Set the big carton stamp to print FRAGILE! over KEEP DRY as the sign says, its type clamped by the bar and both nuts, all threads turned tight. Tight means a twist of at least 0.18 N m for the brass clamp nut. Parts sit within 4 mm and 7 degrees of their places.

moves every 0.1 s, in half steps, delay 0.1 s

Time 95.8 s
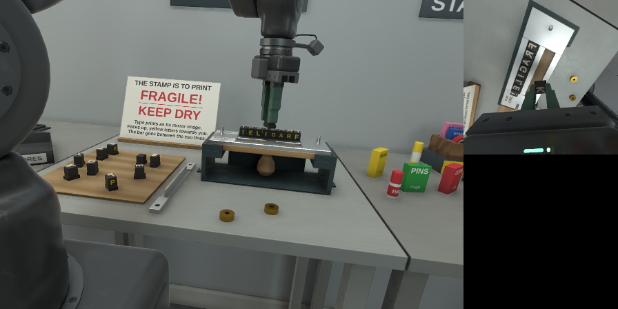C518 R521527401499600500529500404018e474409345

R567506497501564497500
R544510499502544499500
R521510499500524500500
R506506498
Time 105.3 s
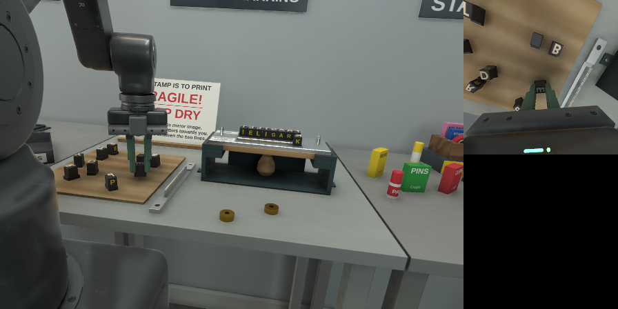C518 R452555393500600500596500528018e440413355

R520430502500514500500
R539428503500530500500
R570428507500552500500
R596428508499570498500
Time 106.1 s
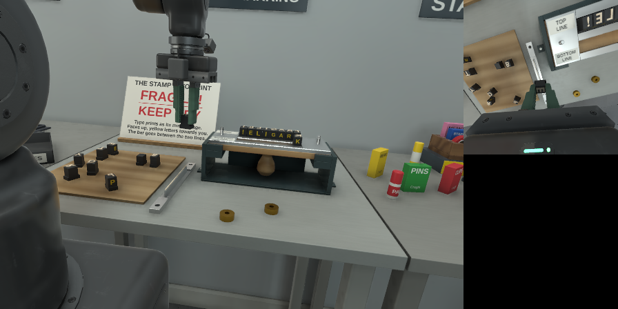C518 R478528396500600500592500461018e455402337

R617498512501586497500
R617500512501586497500
R615500512500584500500
R612500511500582500500
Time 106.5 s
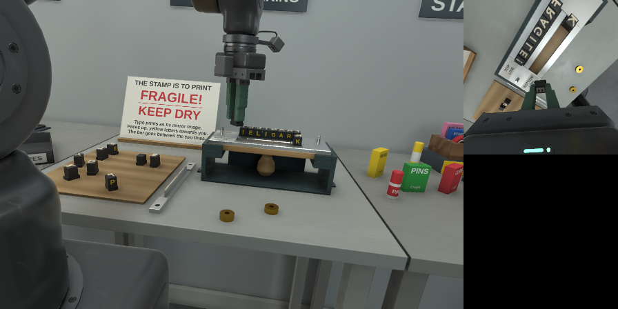C518 R504526399500600500549500413018e466406341

R601504509499576498500
R583506507499564498500
R553510505501540497500
R526510501501520497500
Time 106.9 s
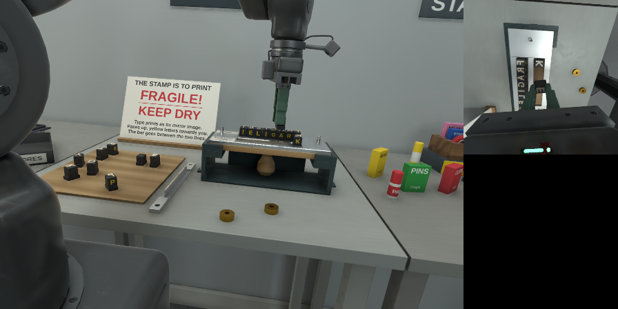C518 R526527402499600499496499400018e478412347

R508506499
R502500499500502500500
R497498499
hold
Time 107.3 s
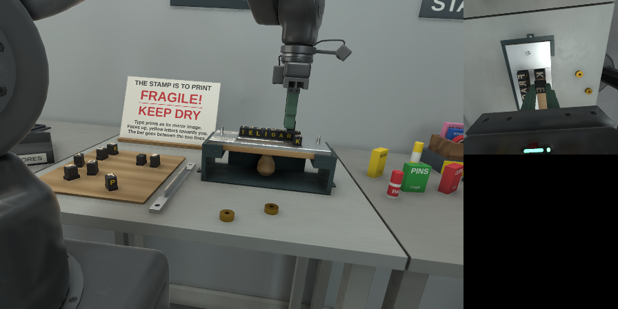C518 R530529402500600500486500401018e481413348

hold
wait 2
R495498498
hold
hold
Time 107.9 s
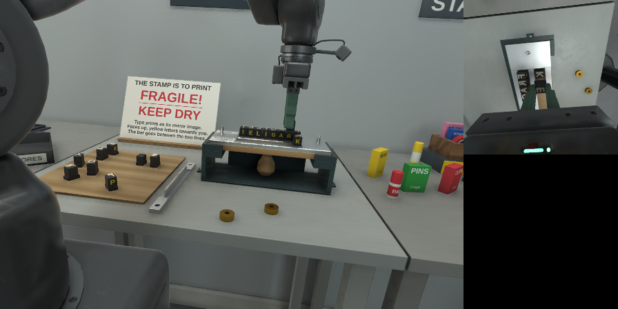C518 R529529402500600499486499401018e480413348

hold
R499504498
R500510500
R500516500
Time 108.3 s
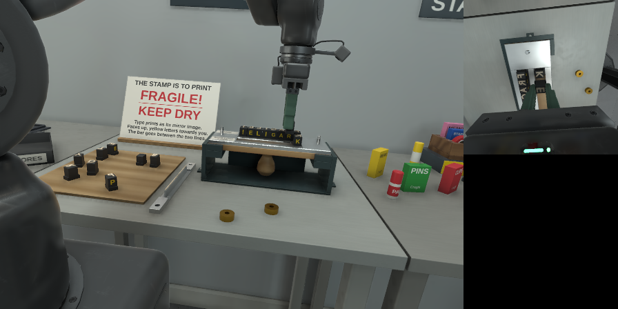C518 R529529402500600500486500401018e480413348

R497520499
R497522497
R497520499502500499500
R499514498
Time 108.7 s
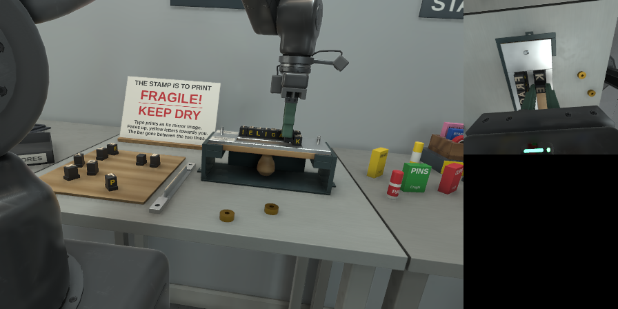C518 R529534402500600499486499401018e482415350

R501510497
R501508497
R500506500
R499502498
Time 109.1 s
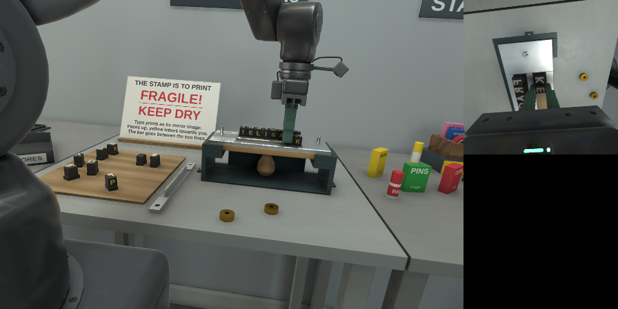C518 R530537402500600500486500401018e483416351

hold
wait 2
R497498499500500500510
R497498499500500500509
hold
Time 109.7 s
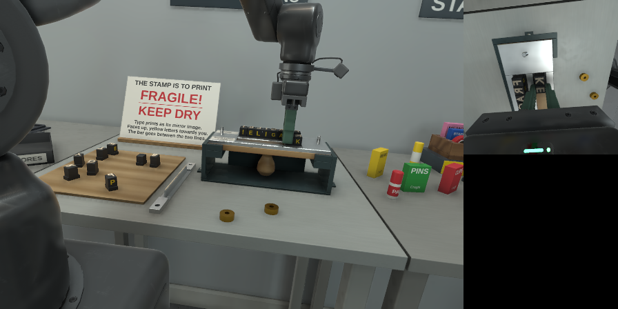C518 R530537402500600500486500401018e483416351

hold
hold
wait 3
R499490498
R497480499
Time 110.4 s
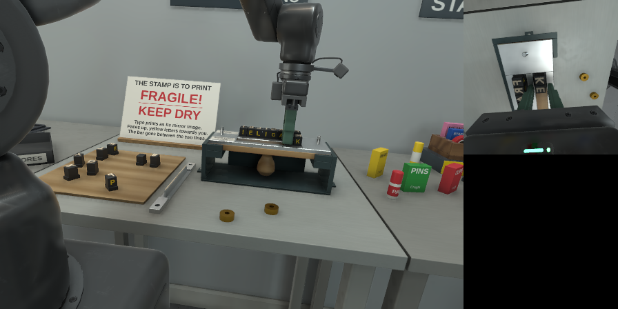C518 R530537402500600500486500401027e483416351

R496464499
R488456502500498500500
R469466507500490500500
R445484511500480500500
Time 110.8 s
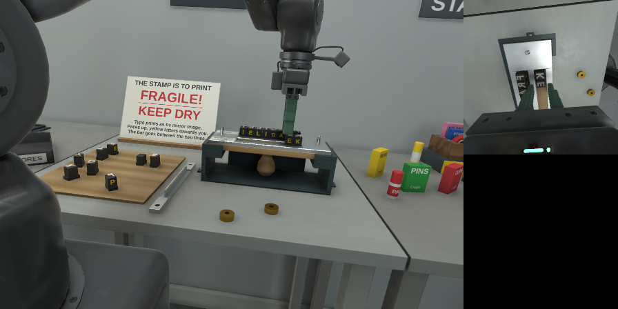C518 R529531402500600500487500401027e481414349

R421494517500472500500
R404496521500466500500
R394498525500462500500
R390498526500462500500
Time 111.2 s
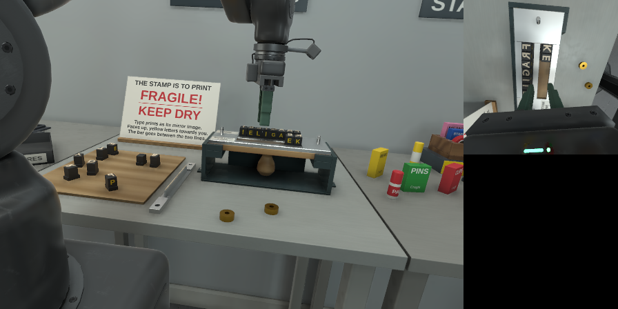C518 R513529406500600500507500400027e472411348

R390500526500462500500
R392500526501462502500
R392498526501462502500
R392498526500460500500
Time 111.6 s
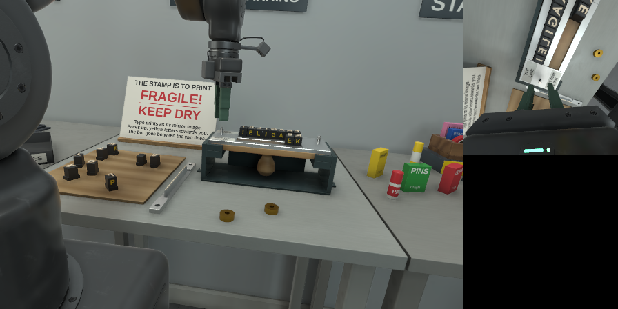C518 R493529411501600500531500405027e461409349

R392498526500460500500
R394498525501462502500
R394498525501462502500
R393500527501462502500
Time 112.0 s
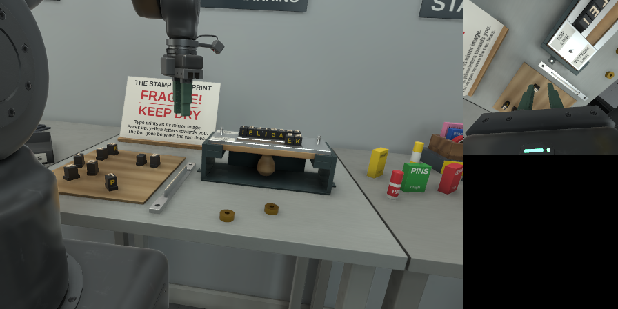C518 R467529418500600500560500420027e450409350

R393510527501462502500
R394524525500462500500
R394548525500462500500
R398570523501462502500
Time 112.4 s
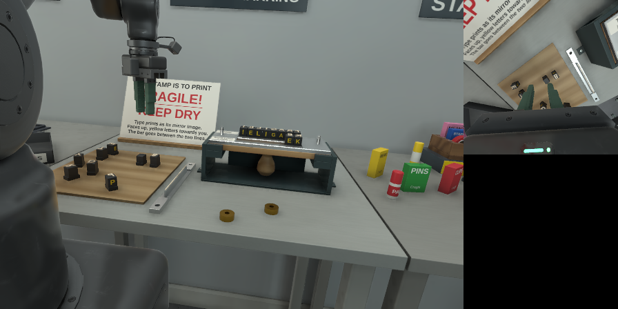C518 R444531424501600500581499441027e439412354

R413578523501468502500
R429572517501476502500
R457550509501484502500
R480526503501492502500
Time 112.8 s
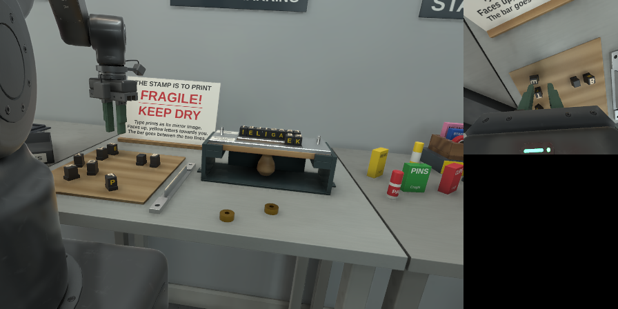C518 R424547429500600500592500462027e427423364

R494506500
hold
R502498499502500499500
hold
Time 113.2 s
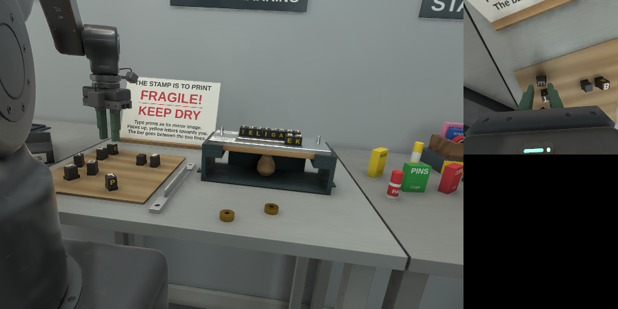C518 R421550430500600500594500465027e425425366

hold
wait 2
R503498497
R506498498
hold
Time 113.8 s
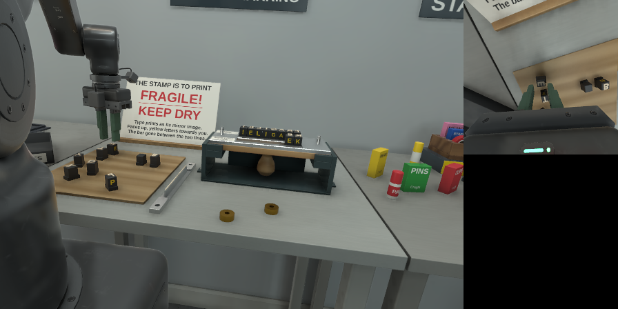C518 R421550430500600500594500465027e425425365

hold
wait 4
R501508497
R501516497
R501522497
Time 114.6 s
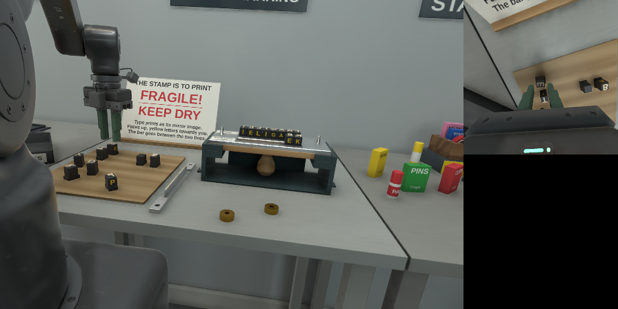C518 R422551430500600500594500465027e425425366

R501524497
R499522498
R499516498
R501508497
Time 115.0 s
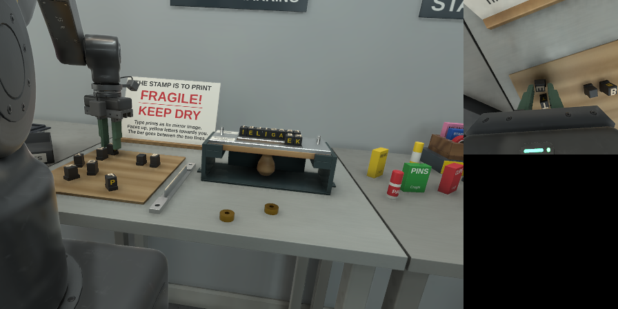C518 R422556430500600500594500465027e424428368

hold
R502498499
R502498499500498500484
hold
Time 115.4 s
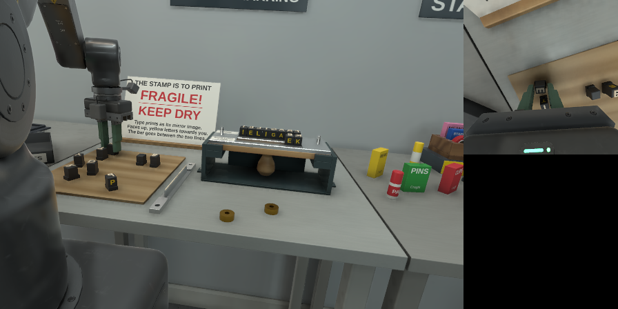C518 R422558430500600500594500465027e424429369

hold
hold
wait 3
R499498498500500500504
hold
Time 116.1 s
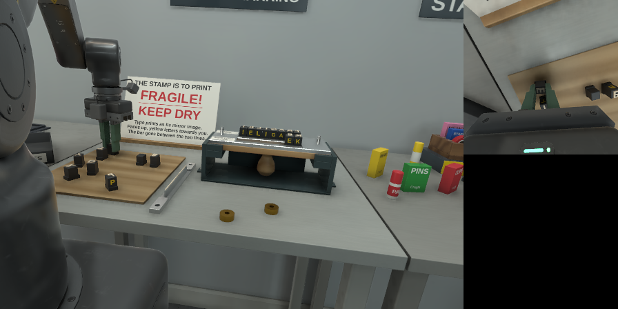C518 R422558430500600500594500466018e424429369

hold
hold
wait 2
R508490497500502500500
R515480495500506500500
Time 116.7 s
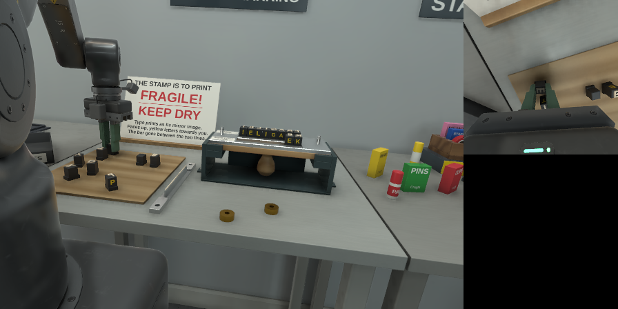C518 R422557430500600500594500466018e424429369

R535458490500512500500
R553438483500520500500
R577424477500530500500
R592422474500534500500
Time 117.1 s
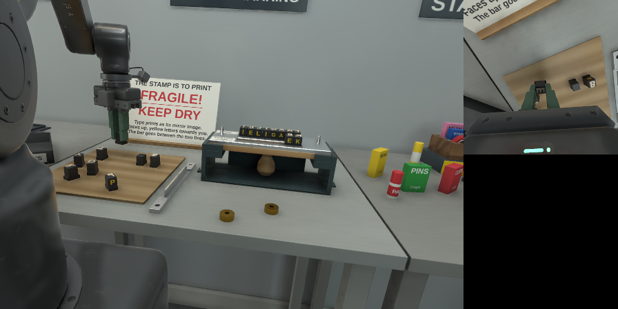C518 R430547427500600500589500455018e429423365

R603422472500536500500
R604424471498538501500
R603436472500540500500
R603454472499538498500
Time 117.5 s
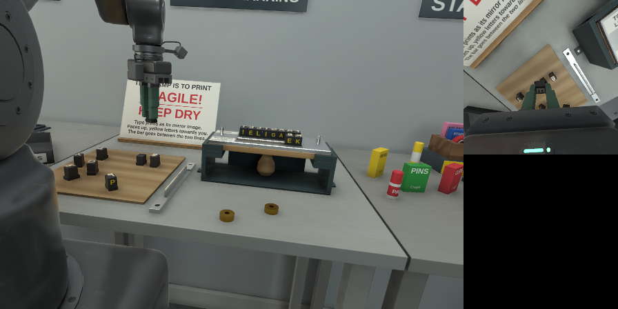C518 R452531422499600500573501432018e442412354

R603474472499538498500
R603490472500538500500
R602498470500538500500
R602500470499538498500
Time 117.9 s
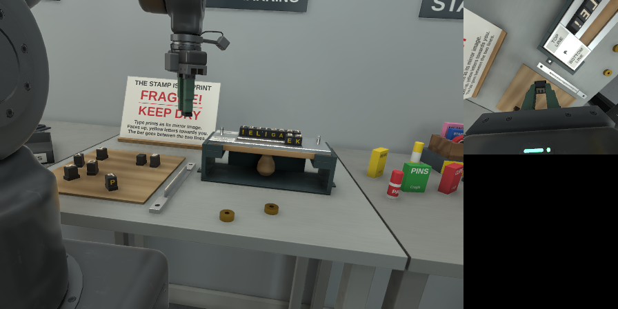C518 R474526416499600500551501414018e452408349

R603500472499538498500
R601498473500538500500
R601498473500538500500
R600498471499538498500
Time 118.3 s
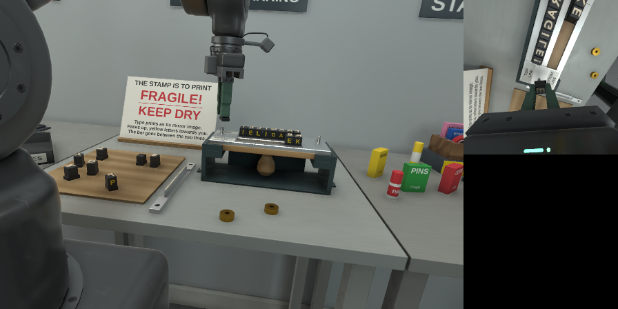C518 R497526410499600500524500403018e462408347

R600500471499538498500
R596500472501536497500
R581504478501532497500
R564508482500524500500
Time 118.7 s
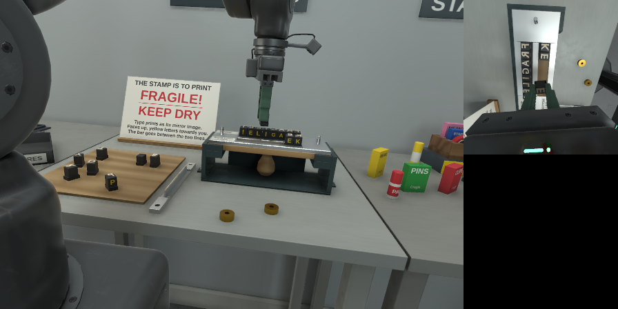C518 R518527405500600500497500400018e473410347

R538510488500514500500
R519508493499508498500
R505504496
hold
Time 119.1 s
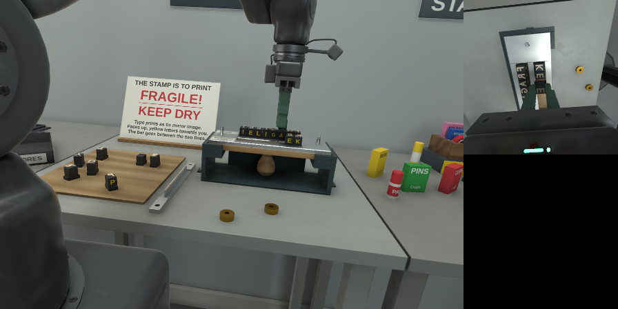C518 R526529403500600500487500401018e478412348

hold
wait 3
R494498500
hold
hold
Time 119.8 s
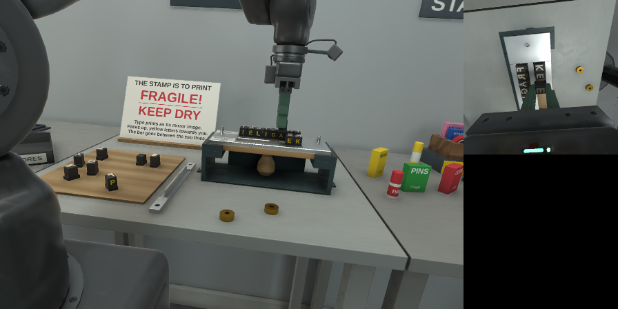C518 R526529403500600500487500401018e478412348

R499498496
hold
hold
R497504499
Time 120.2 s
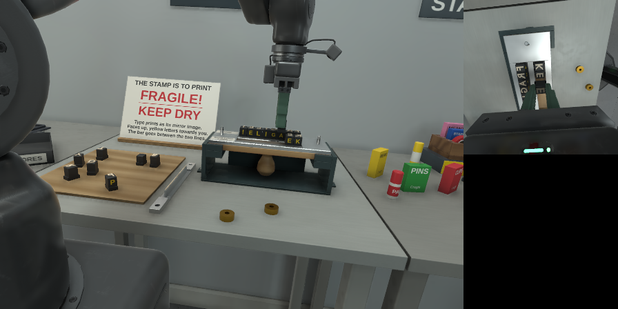C518 R525529403500600500487500401018e478412348

R497510499
R499518498
R499520498
R499520496
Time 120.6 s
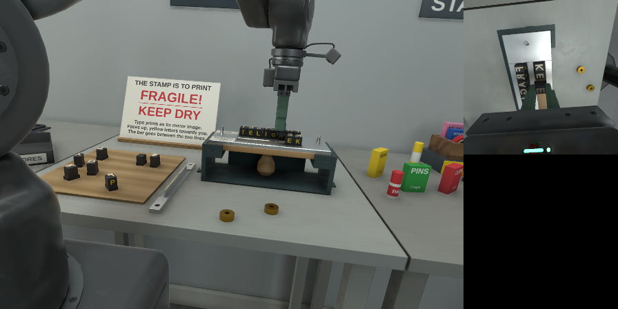C518 R525531403500600500487500401018e479413349

R497520499
R499516498
R501510497
R501506497
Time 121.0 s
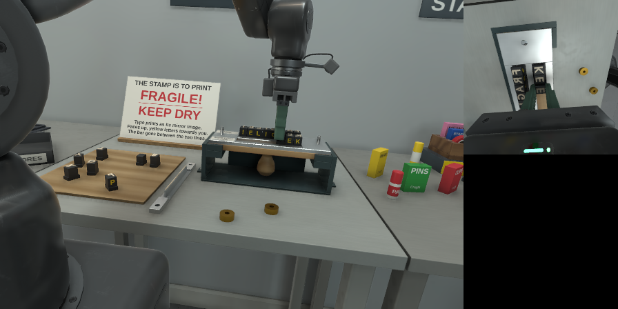C518 R525536403500600500487500401018e480415351

R499506498
hold
hold
R499500498501500502510
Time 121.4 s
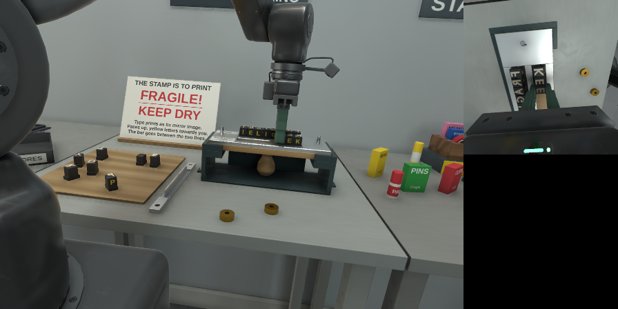C518 R526537402500600500487500401018e480416352

R499500498501500502509
hold
hold
hold
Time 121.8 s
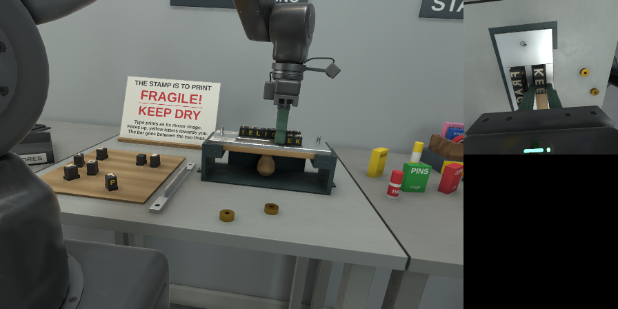C518 R526537402499600500487500401027e481416352

hold
R497488499
R497478499
R495464498
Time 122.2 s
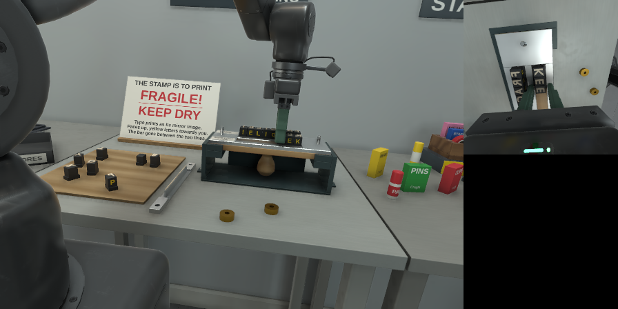C518 R526536402499600500487500401027e481416351

R488456496499498498500
R469466490499492498500
R445482483500484500500
R420494478501478502500
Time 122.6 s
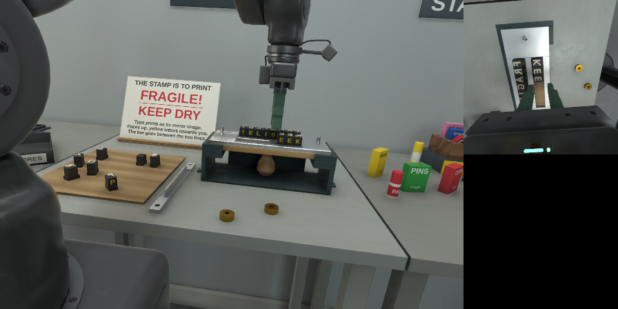C518 R521529401500600500491500400027e477411347

R403498473500474500500
R393498468500472500500
R391498469500472500500
R393498468500472500500
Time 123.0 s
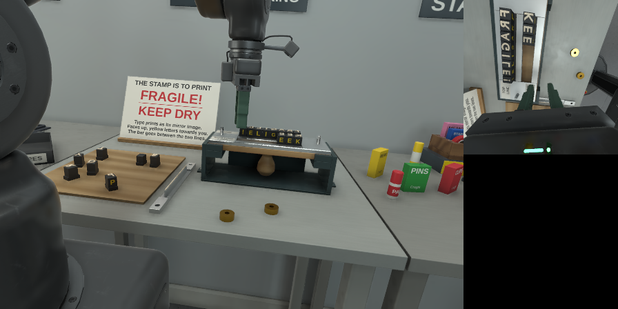C518 R500529395500600500511500401027e467405341

R393500468501472502500
R393498468501472502500
R393500468500470500500
R393508468500470500500
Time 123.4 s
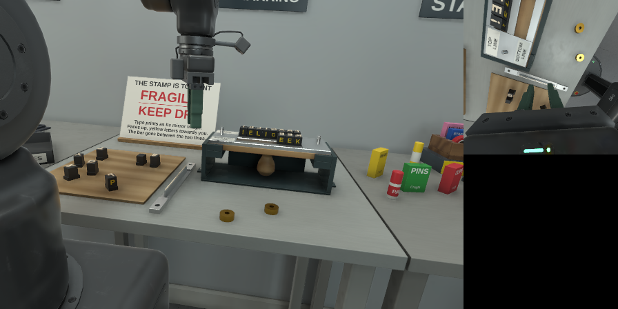C518 R477529389500600500531500405027e455401334

R394522470501472502500
R394548470499472503500
R398570470499472503500
R410578475501476502500
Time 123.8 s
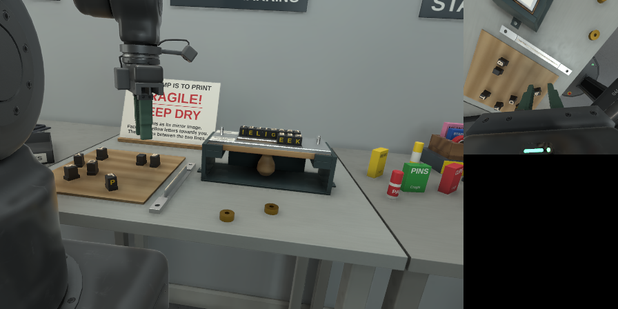C518 R454536382500600500551500414027e445400332

R429574479500482500500
R455554486500488500500
R478530493501494502500
R493510498
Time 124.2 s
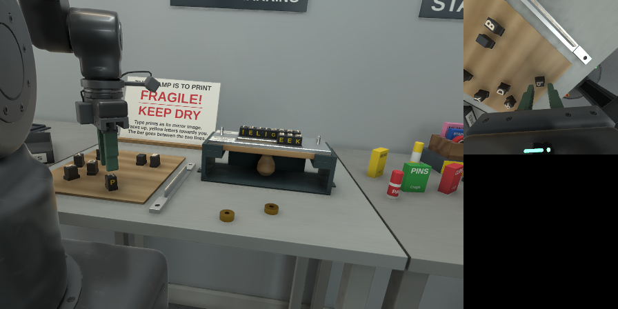C518 R441550379501600500561500421027e435406342

R499502498
hold
hold
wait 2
R502500499
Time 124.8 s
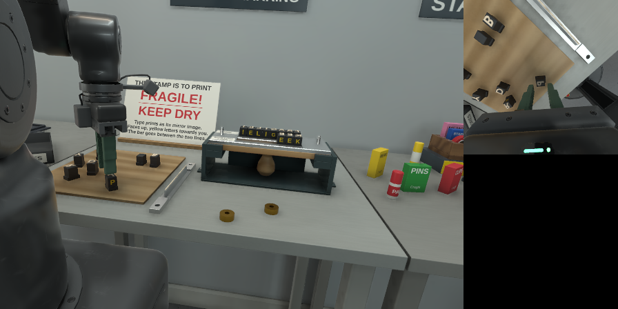C518 R441551379500600500562500421027e434406344

hold
R502500499
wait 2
R502506499
R502514499
R499522498
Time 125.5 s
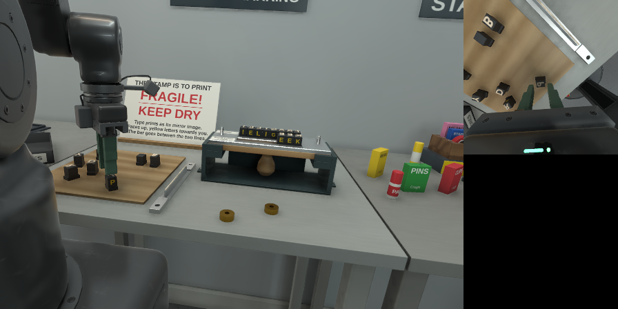C518 R441551379500600500562500421027e434407345

R499524498
R501522497
R502516499
hold
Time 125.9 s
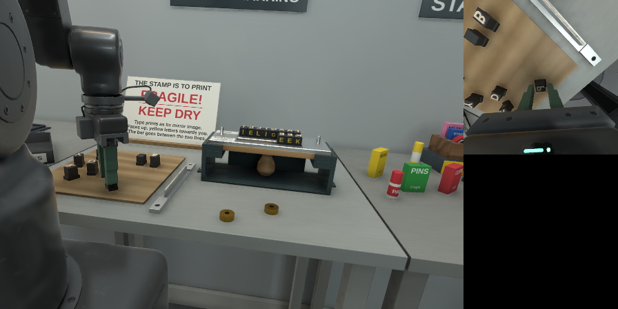C518 R441556379500600500562500421027e433410349

R499502498
R499500498500500500484
hold
hold
